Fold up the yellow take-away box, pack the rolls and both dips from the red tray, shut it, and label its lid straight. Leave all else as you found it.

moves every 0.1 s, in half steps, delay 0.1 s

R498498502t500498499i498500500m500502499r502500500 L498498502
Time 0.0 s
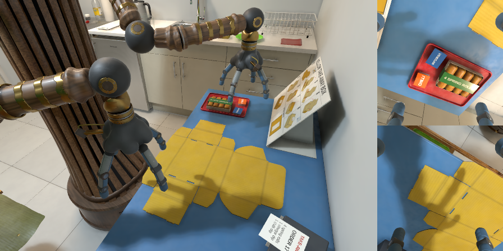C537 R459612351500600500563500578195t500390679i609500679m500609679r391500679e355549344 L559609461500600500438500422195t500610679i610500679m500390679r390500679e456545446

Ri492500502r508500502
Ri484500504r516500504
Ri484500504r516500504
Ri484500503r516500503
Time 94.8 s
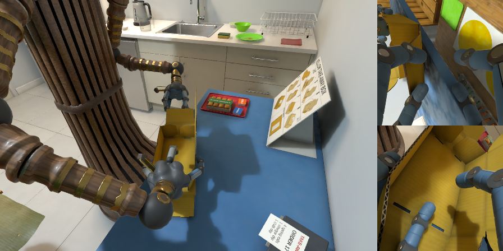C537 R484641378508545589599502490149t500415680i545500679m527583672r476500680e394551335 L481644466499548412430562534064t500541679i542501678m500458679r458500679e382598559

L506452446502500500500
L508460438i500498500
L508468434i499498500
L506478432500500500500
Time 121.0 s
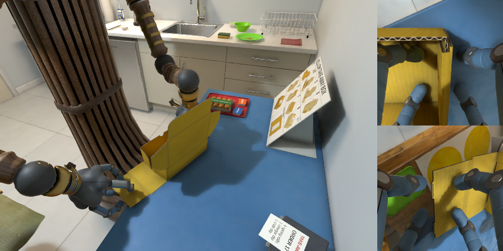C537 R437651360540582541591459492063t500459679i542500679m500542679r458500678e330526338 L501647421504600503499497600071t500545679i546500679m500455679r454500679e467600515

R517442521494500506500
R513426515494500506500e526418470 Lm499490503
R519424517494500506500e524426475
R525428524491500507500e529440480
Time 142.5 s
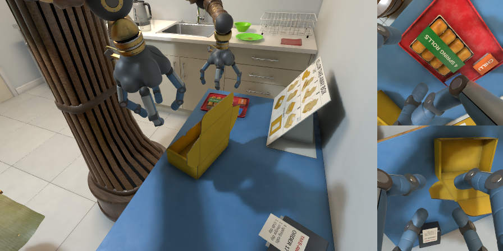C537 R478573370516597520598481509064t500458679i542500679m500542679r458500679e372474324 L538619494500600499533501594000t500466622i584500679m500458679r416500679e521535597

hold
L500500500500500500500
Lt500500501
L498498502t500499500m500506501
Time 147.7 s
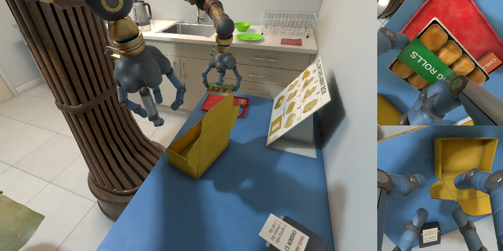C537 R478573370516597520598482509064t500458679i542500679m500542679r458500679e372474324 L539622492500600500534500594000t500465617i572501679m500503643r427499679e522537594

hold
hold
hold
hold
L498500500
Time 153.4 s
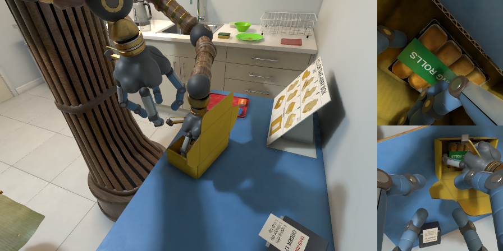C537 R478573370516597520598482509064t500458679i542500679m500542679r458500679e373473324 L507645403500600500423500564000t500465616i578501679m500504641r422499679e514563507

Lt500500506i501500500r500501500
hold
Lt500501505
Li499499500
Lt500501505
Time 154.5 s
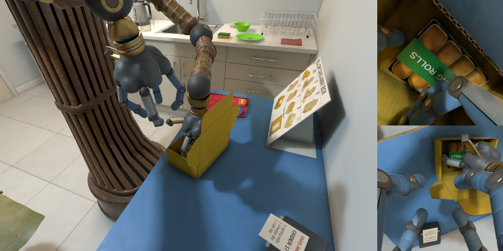C537 R478573370516597520598482509064t500458679i542500679m500542679r458500679e372473324 L507645403500600500423500564000t500465616i580500679m500504641r420500679e514563507

Lt500501504
Lm500504495
hold
Lt500501506
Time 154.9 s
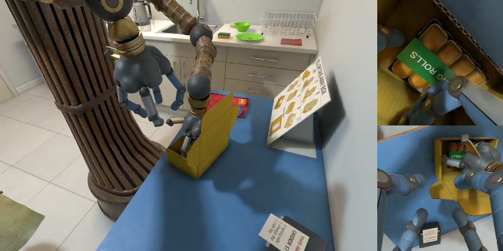C537 R478573370516597520598482509064t500458679i542500679m500542679r458500679e372473324 L507645403500600500423500564000t500465616i580500679m500505640r420500679e514563507

hold
L500478502m500507492
L500444502m500507492e516476497
L502416506m500507492e524466500
L505402510m500507491e526462502
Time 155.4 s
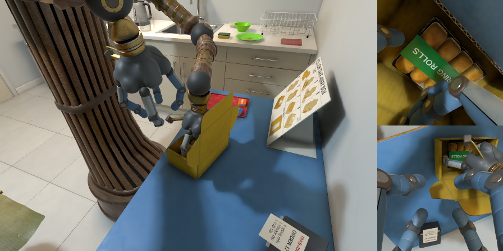C537 R478573370516597520598482509064t500458679i542500679m500542679r458500679e372473324 L507640403500600500423500563000t500465616i580500679m500505640r420500679e515561508

L516410529e529468518
L534434556e529480546
L549462579e525494570
L558482590e523498580
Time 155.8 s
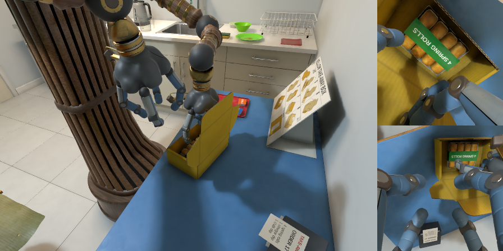C537 R478573369516597520598481509064t500458679i542500679m500542679r458500679e373473324 L512621412500600499423501564000t500465616i580500679m500506640r420500679e523555519

L560492592e518500585
L560494592e513500583
L558494592e509498581
L556494592502502500500e507494579
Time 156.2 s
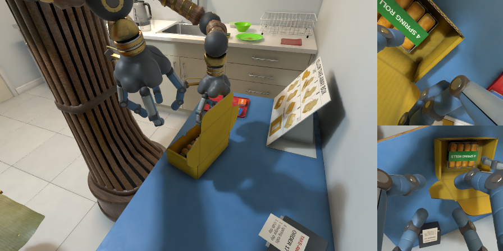C537 R478573370516597520598482509064t500458679i542500679m500542679r458500679e372473324 L524619429500600499423501564000t500465616i580500679m500506639r420500679e526555534

L553494584502512500500e507490571
L545496571502524500500e508484559
L539498555502532500500e509480545
L529498542500536500500e508478531
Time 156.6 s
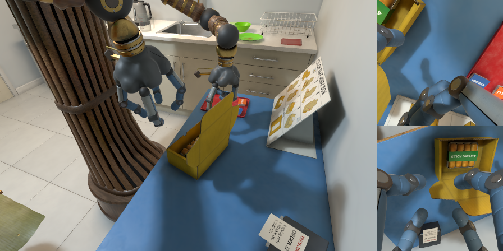C537 R478573370516597520598481509064t500458679i542500679m500542679r458500679e372474324 L536618446500600499429500571000t500465616i580500679m500506640r420500679e527554551

L524500536500536500500m500507491e508478525
L522498533500536498500
L522498533500536498500
L522498533500536500500
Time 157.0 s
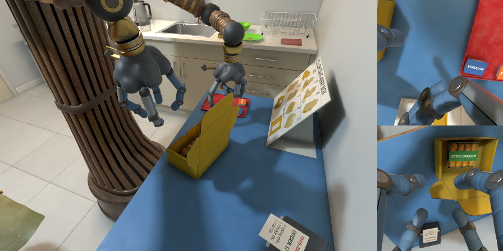C537 R478573370516597520598481509064t500458679i542500679m500542679r458500679e372473324 L542618455500600499455501589000t500465616i580500679m500506640r420500679e529548560

L522498533500536500500
L524498534500536500500
L522500533500536500500
L522500533500536500500
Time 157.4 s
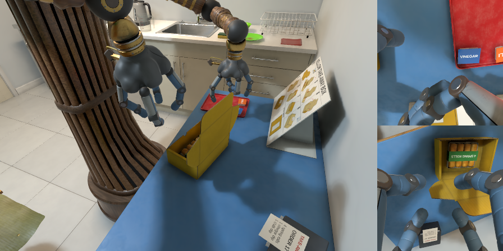C537 R478573370516597520598482509064t500458679i542500679m500542679r458500679e372473324 L547618461500600499478501597000t500465616i580500679m500506640r420500679e529545565

L524498534500536500500m500507491e507474518
L524498534500536500500
L522498533500536500500
L522498533500536500500
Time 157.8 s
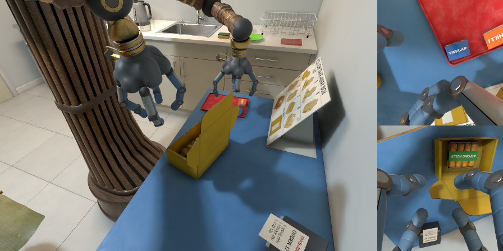C537 R478573370516597520598482509064t500458679i542500679m500542679r458500679e372473324 L552618468500600500505500600000t500465616i580500679m500506640r420500679e530540571

L522500533500536498500
L522500533500536498500
L520506529500532500500
L515518523500524500500
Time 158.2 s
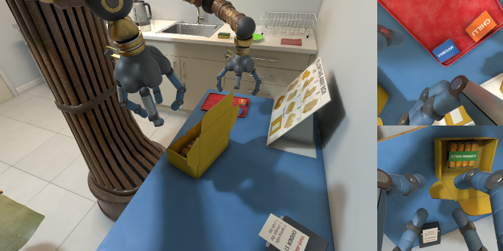C537 R478573370516597520598482509064t500458679i542500679m500542679r458500679e372473324 L557619475500600500533500594000t500465615i580500679m500507639r420500679e530537576

L507522514500514500500
L502512506500506500500
hold
hold
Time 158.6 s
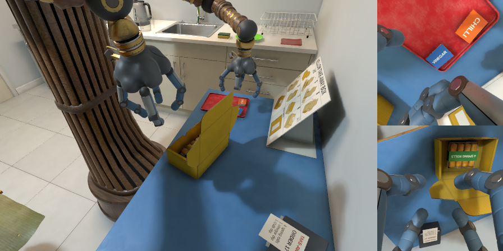C537 R478573370516597520598482509064t500458679i542500679m500542679r458500679e372473324 L560622478500600500545500589000t500465616i580500679m500506640r420500679e529537577

hold
Li485500500r515500500
Li488500501m500507491r512500501
Li489500501r511500501
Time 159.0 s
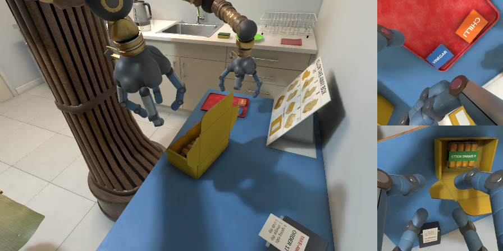C537 R478573370516597520598482509064t500458679i542500679m500542679r458500679e372473324 L560622478500600500545500590000t500465615i576500679m500507639r424500679e529537577

Li490500501r510500501
Li490500501r510500501
Li490500500r511500500
Li490500500r511500500
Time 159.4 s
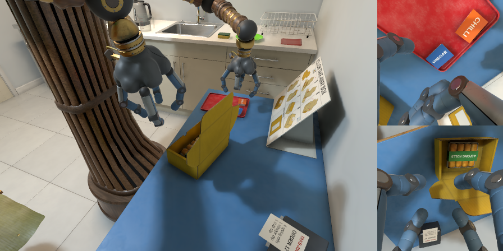C537 R478573370516597520598482509064t500458679i542500679m500542679r458500679e372473324 L560622478500600500544500590000t500465615i561500680m500507640r439500681e529537577

Li489500499r511500499
Li490500500r511500500
Li490500500r511500499
Li490500499r511500499
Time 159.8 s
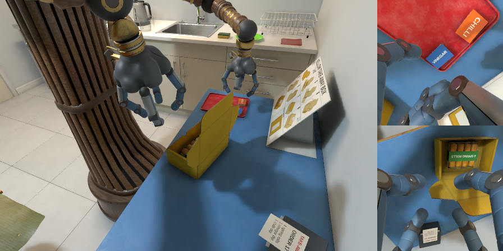C537 R478573370516597520598482509064t500458679i542500679m500542679r458500679e372473324 L560622478500600500544500590000t500465616i549500680m500507640r452500680e529537577

Li491500498
L500504500t500501505i494500499m500504494e505496492
L503528492t500501502
L503554482
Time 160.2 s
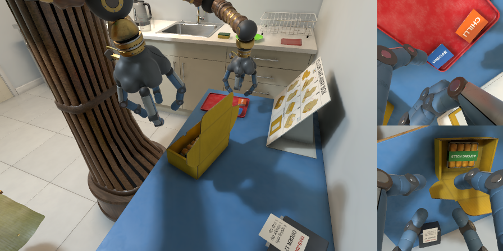C537 R478573370516597520598482509064t500458679i542500679m500542679r458500679e372473324 L560623478500600500544500590000t500466616i538500679m500506640r462500679e530537577

L501570480
L501570486
L498558494t500500504e495526478
L496546500e495518486
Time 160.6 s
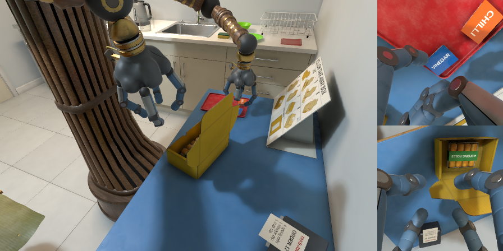C537 R478573370516597520598482509064t500458679i542500679m500542679r458500679e372473324 L561637474499600500544500590000t500466615i537500679m500507640r463500679e529544571

L492534505t500500506
L488524507
L487516509
L488512507
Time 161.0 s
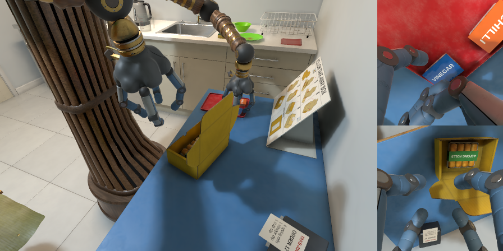C537 R478573370516597520598482509064t500458679i542500679m500542679r458500679e372473324 L559645474500600500544500590000t500465615i537500679m500506640r463500679e527547570

L492506505t500501503
Lt500502502m500504494
hold
Lt500501503m500504494
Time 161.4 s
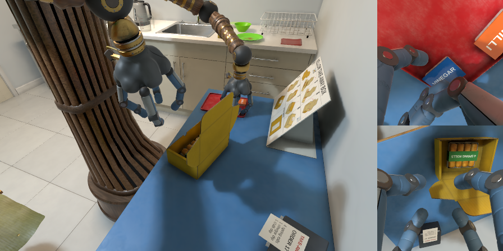C537 R478573370516597520598482509064t500458679i542500679m500542679r458500679e372473324 L558647475500600500544500590000t500466615i537500679m500507639r463500679e526548571

Lt500500504i497500500r503500500
Lt500500505
Li497500500r503500500
Lt500500506i497500500r503500500
Lt500500505i497500500r503500500
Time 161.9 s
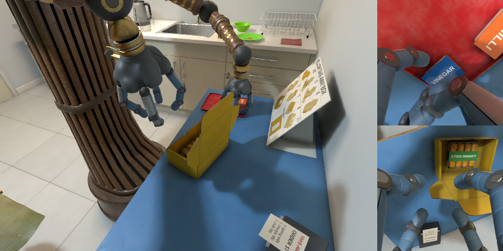C537 R478573370516597520598482509064t500458679i542500679m500542679r458500679e372473324 L558647475500600500544500590000t500466615i535500679m500507639r465500679e526548571

Lt500501502i497500500m500504494r503500500
Li497500500r503500500
Li497500500r503500500
Lt500501503i497500500r503500500
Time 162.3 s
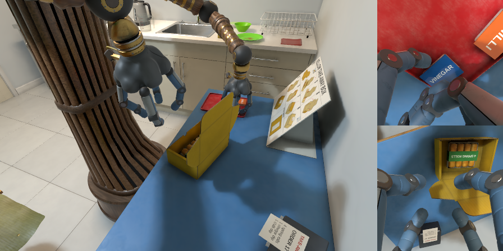C537 R478573370516597520598482509064t500458679i542500679m500542679r458500679e372473324 L558647475500600500544500590000t500466615i531500679m500506639r468500680e526548571

Lt500501504i497500500r503500500
Lt500500505i497500500r503500500
Lt500500506i497501500
Li497501500m500504494r503501500
L498496502
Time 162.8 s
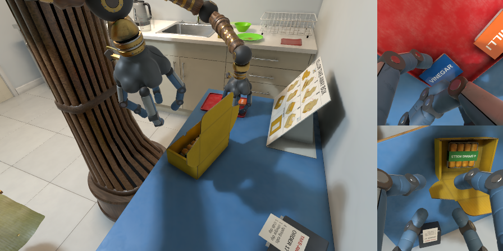C537 R478573370516597520598482509064t500458679i542500679m500542679r458500679e372473324 L558647475500600500544500590000t500465615i529500680m500506640r470500680e526548571

L500476502t500502502i497500500m500504494
L500450502
L500426502
L498412502e518458507
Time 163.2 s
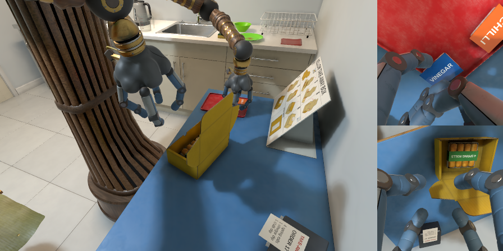C537 R478573370516597520598482509064t500458679i542500679m500542679r458500679e372473324 L558639475500600500544500590000t500466615i529500681m500507640r470501681e527546572

L498412502e520454505
L498428502
L500458502
hold
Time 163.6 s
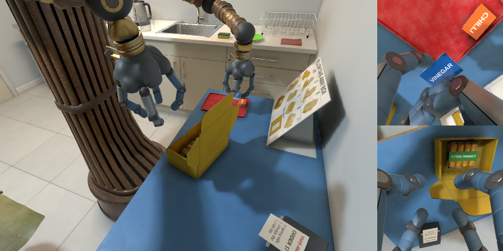C537 R478573370516597520598482509064t500458679i542500679m500542679r458500679e372474324 L558622475501600500544500590000t500466614i529500681m500507639r470501681e530538575

hold
hold
hold
hold
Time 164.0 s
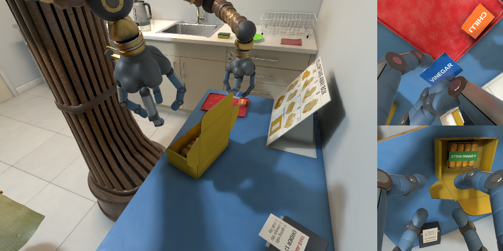C537 R478573370516597520598482509064t500458679i542500679m500542679r458500679e372473324 L558622475500600500544500590000t500466614i529500681m500507640r470501681e530537575

L490498493500488500500
L483496483500474500500
L479496477500468500500
L480496475500466500500
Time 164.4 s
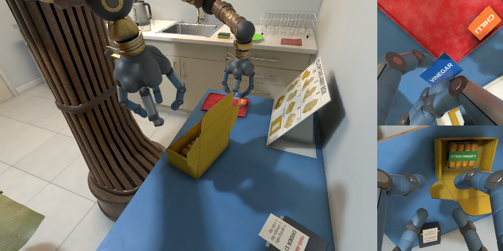C537 R478573370516597520598482509064t500458679i542500679m500542679r458500679e372473324 L556622472500600500533500594000t500466614i529500681m500507639r470501681e530538574

L478494474500464500500
L478494474500464500500e502512474
L476496474500464500500e502510474
L478496474500464500500
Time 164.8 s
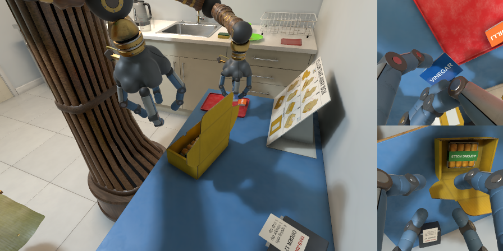C537 R478573370516597520598482509064t500458679i542500679m500542679r458500679e372473324 L551621466500600500506500600000t500466614i529500681m500507640r470501681e530542569

L478496474500466500500
L478496474500466500500
L477494476500464500500
L478494474498464500500
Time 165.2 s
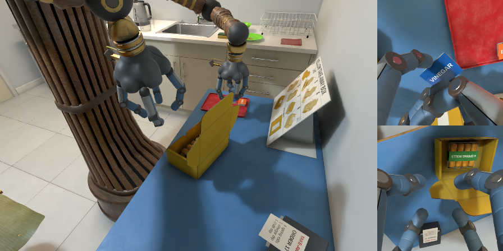C537 R478573370516597520598482509064t500458679i542500679m500542679r458500679e372473324 L546620460500600500479500598000t500466614i529500681m500507640r470501681e530545564

L478496474500464498500
L477496476500464500500
L476496474500464500500e498514472
L480496475500464500500e498510472
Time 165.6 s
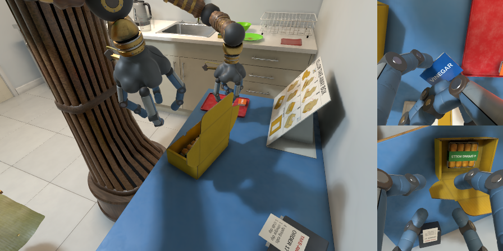C537 R478573370516597520598482509064t500458679i542500679m500542679r458500679e372473324 L541619453500600500450500586000t500466614i529500681m500507639r470501681e528551557

L480494475500466500500
L476494472498466500500
L467496460498466500500
L457498445500470500500
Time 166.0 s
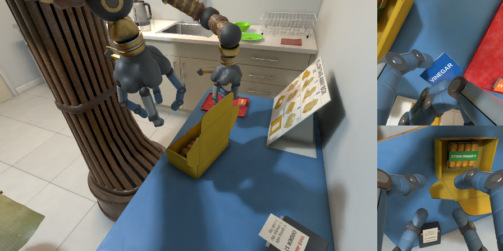C537 R478573370516597520598482509064t500458679i542500679m500542679r458500679e372473324 L537619447500600500431500572000t500466614i529500681m500507640r470501681e527553552

L446502430500482500500e497508424
L441502418e498500416
L439502416e494500411
L439502416e488500411
